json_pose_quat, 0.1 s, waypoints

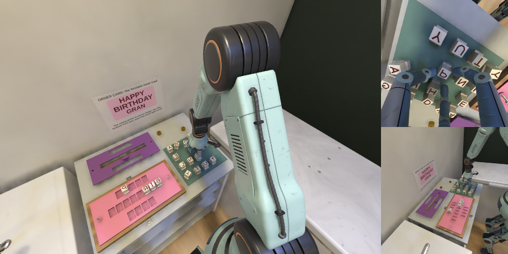R 384 -119 874, 0 0 -100, 0 100 0, 38, tips 0 -27 146, 23 13 146, -24 13 146. Base. Camera 37 165 1544, 56 -39 -73, -57 -82 0
{"arm": {"position": [0.384, -0.119, 0.874], "rotation": [0.000, -0.001, -1.000, 0.001], "gripper": 0.038, "thumb": [0.000, -0.027, 0.146], "index": [0.023, 0.013, 0.146], "middle": [-0.024, 0.013, 0.146]}, "base": [0.000, 0.000, 0.000]}

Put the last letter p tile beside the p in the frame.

{"arm": {"position": [0.384, -0.119, 0.856], "gripper": 0.028, "thumb": [0.000, -0.021, 0.146], "index": [0.018, 0.011, 0.146], "middle": [-0.019, 0.011, 0.146]}}
